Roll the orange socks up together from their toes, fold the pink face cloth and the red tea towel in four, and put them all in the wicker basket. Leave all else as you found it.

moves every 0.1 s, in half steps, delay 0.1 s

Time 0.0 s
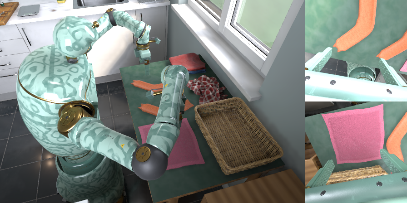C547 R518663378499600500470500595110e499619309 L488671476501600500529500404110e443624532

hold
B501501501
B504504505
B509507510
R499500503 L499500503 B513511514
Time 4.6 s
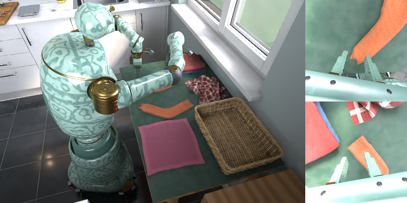C547 R530698495500600492507493401040e521646427 L478698493500600493506493400040e442645560

R500498500
hold
hold
hold
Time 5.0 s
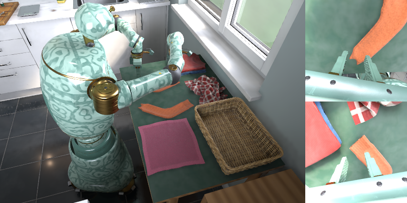C547 R530698496501600493505493400040e520646428 L478698493500600493506493400040e442646560

hold
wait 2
R498510501 L498512501
R498534504 L497534502
R496548505 L497546502
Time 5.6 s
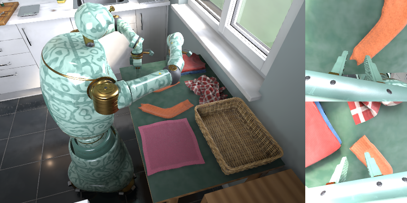C547 R530700496501600493506493400040e520646428 L478700494500600493506493400040e442646560

R496544505 L497544502
R497534502 L497534499
R497522499 L499522498
R500514500 L499512498
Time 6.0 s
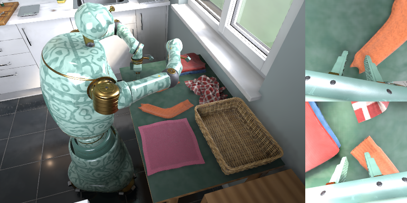C547 R529709497501600493506493400040e519652429 L477709494500600493506493400040e440653560

R500508500 L499506498
R498504497500500500490 L498506497500500500490
R499502491 L499506491
R502500487500500500490 L499504487498502501490
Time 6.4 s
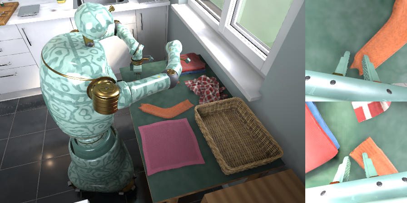C547 R529711497501600493506493400030e518653429 L477710494501600494506494400031e440654560

R502500487 L500504484
R500500488500500500490 L500504484497500499490
R500502488 L501502483
R500506488500500500495 L501504486500500500495
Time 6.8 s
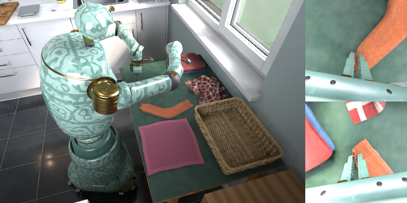C547 R530711494501600493506493400009e520654426 L477710491501600493505493400010e442654558

R502506487500502500495 L501504486500500500495
R503506489 L500504488
R502506492498500501500
hold
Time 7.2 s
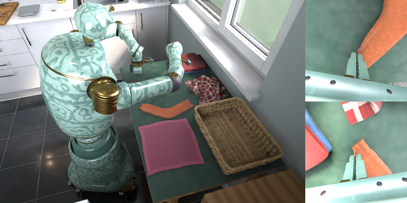C547 R530711493501600494505494400003e521654424 L478710489501600494505494400003e444654557

hold
L500504496
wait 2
R500496493500500500500 L499496494
R501484490503500501500 L499484491503500501500
R503464489505500501500 L502466487505500501500
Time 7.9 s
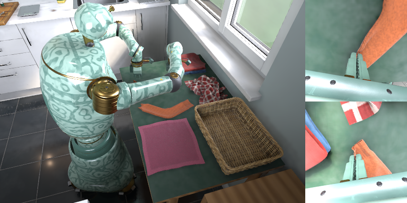C547 R530711492501600493505493400003e522654423 L478710489501600493505493400003e444654557

R501448486507500500500 L502452485507500500500
R505440474 L505444474
R511436459502498499500 L511442456501498502500
R516436441497496499500 L521440437497496499500
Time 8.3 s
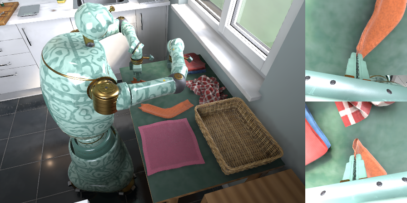C547 R531701488500600497505497400003e526649417 L478700485501600497505497400003e451644554

R523436426491496501500 L527436419493496500500e558458445
R526436417489496502500 L529436408490494499500e557464439
R526438417489494502500 L529440408488494500500e550464435
R528442414488494500500 L530444406488496500500e545470434
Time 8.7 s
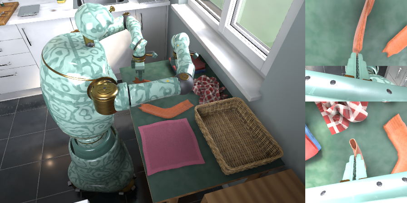C547 R535687473501600493508493401003e532639404 L484687468501600493509493401003e464634542

R527454412486496499500 L531454403486496499500
R528472407481496500500 L532474397483494499500
R530490401479494501500 L533492395480494498500
R532504397477494500500 L534504389476494498500e532544432
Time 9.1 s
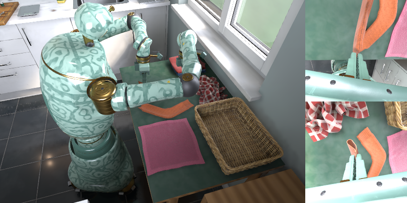C547 R542677453502599483512483402003e533629391 L490677446501599483513483402003e473629526

R530512398477496500500 L534512389475494496500e527556433
R528516407477496500500 L531518400477494497500e521554437
R524520423478496499500 L527522416480496498500
R515532459486496499500 L518532452485498498500
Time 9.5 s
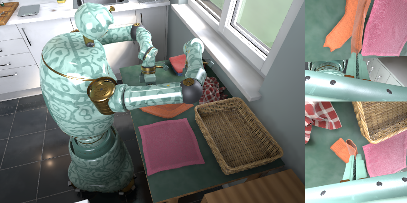C547 R548679431503594467516467407003e533625378 L497679422502594467517467407003e479639510

R509542495 L508542490492498498500
R503548524 L501550525499498498500
R497552541503500501500 L497556541503498498500
R495552547507500500500 L495554547507500500500
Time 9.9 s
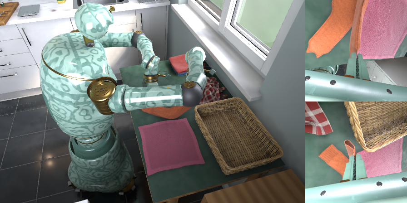C547 R551688428503592461518461409003e533629379 L500688418503592462518462409003e479647509

R494548545512500500500e503550521 L494548548511500503500
R494544545516498500500 L493542546514500501500
R496540544519498500500 L494540545519500500500
R496536544519500500500 L496538544520500502500
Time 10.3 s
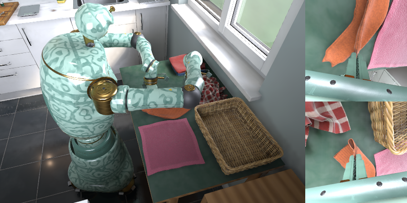C547 R550699439503595469518469407003e534639385 L499699429503595469518469407003e477651515

R496532540517500501500 L496534540517500501500
R497524530513500502500 L495524531513500502500
R497516518507500500500 L496514521508500502500
R496506509504500500500 L498506508e497506502
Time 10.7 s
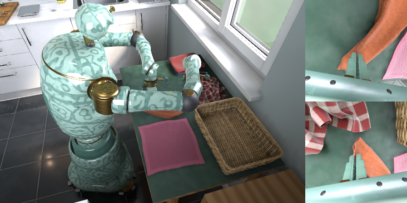C547 R549707447501598481518481404003e534646387 L498706438502598481519481404003e476651517

Le497508499
hold
R499500498
hold
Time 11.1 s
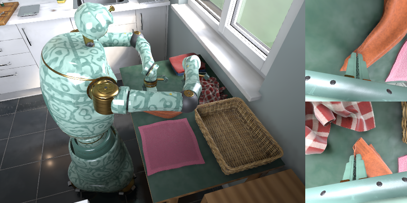C547 R549708449502598483518483403003e534647387 L498707439501598482519482403003e476652517

hold
hold
L497498499
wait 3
R498498501500500500504 L498498501500500500505
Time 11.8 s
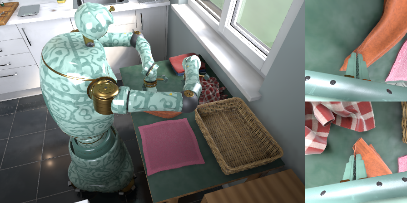C547 R549708448502598483518483403003e534647387 L498707439501598482519482403002e476652517

R499498503500500500519 L499498503500500500519
R500498507 L499498505
R499498510500500500508 L499498510502500499508
R497494518 L497494518
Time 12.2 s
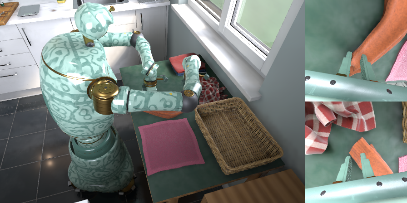C547 R549707449501598483518483403022e534647388 L498707439501598482519482403022e476651518

R496486528 L496488528
R494472534 L494476536500504500500
R493456527502504499500 L494466541502510499504
R492434502502516496500 L490464538504526495500
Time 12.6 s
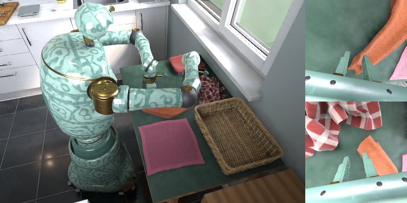C547 R548704455501598482518482403030e533645393 L497704445502599483518483403030e474649523

R490418476504526495503 L486468539508546493504
R486424445507540496500 L481478539509566492500e488496523
R483440420509554495500 L479488543513580490500e486508524
R480464400508566493500 L477496544515584491500e487508522
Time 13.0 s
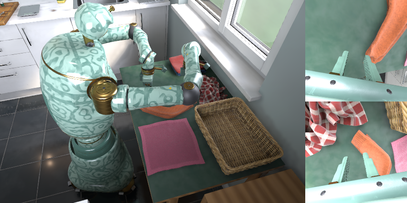C547 R546687448501599486493486401033e534637381 L494697455502599488476489404038e470646532

R478484388508574493503 L476496547515586494500e485506523
R476496382509578495500 L475494548514582496500e482506525
R478500381510578497500 L475496545514576496503e484506524
R478500381508578498500 L481496535511558498500e487504517
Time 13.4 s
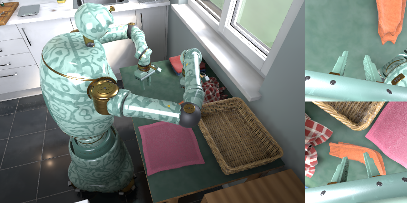C547 R542684427501600492447494416036e531641360 L489696465502600496427499431038e467647536

R477500383506574499500 L488498523507538500500
R478494392506564499500 L494498513504520500500
R481490405504550500500
R486490429503532501500
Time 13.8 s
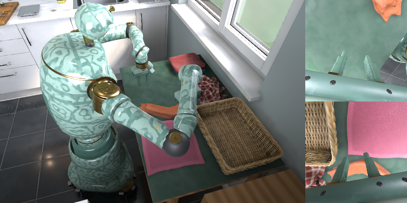C547 R537683402501600499410500455036e517644335 L487696470503600501409504458041e465648539

R490492455501516502500
R495496480500506500500
hold
hold
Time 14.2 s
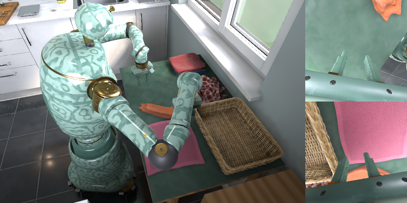C547 R535681392500600500405501470036e508641325 L487696470503600501409504458041e465648539

hold
B500502494
B499506484
B498510472
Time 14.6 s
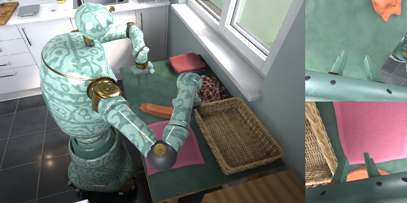C547 R534681390500600500404500472036e507641325 L487696470503600501409504459041e466648539

R497498499 B497514461
B496518451
B496522443
B496524435
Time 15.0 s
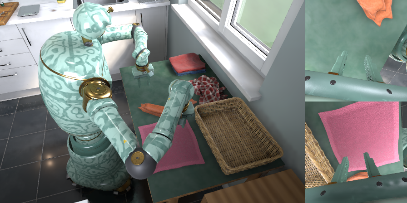C547 R524681379500600500401500484036e491641319 L488696464503600501404504471041e475648536

B496526431
L499500498 B496528426
B496528424
B495528424
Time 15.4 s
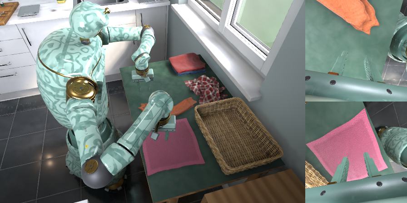C547 R505681364501600500400501506036e460641312 L488696455504600500400504493041e490648528

B495528424
B496526429
B496525433
B496522440
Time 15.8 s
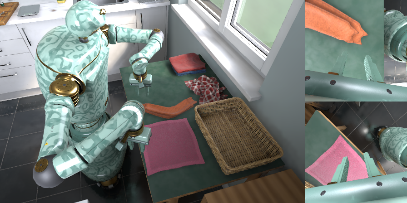C547 R482681353501600500404501529036e426641313 L486696445504600499401504516041e505648516

B497519449
B497516458
B498512468
B499508479
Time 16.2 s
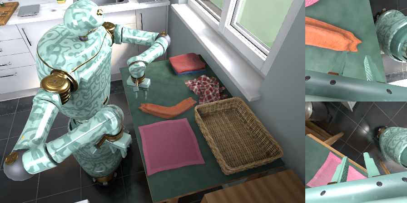C547 R465681349500600500410501543036e403641318 L483696440503600499405504530041e513648506

B499503491
hold
hold
hold
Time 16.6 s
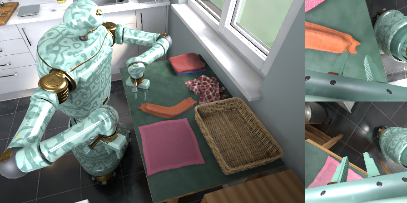C547 R462681349500600500411501545036e397641320 L483696439503600499406504533041e515648503

L500502500
L501524497
L501550495
L501560495
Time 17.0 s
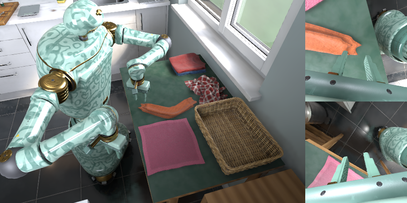C547 R462681349500600500411500545036e397641320 L483702438503600499406503533041e514653503

L501554497
L499538498
L500522500
L500512500
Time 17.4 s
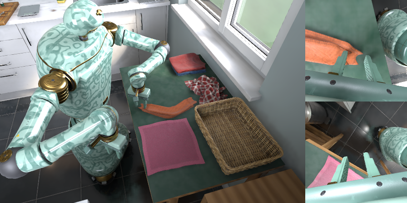C547 R462681349501600500411501545036e397641320 L483710437504600499406504533040e513659503

L500508500501500502490
L503506501
L504506500501500502490
L508506498501500502500
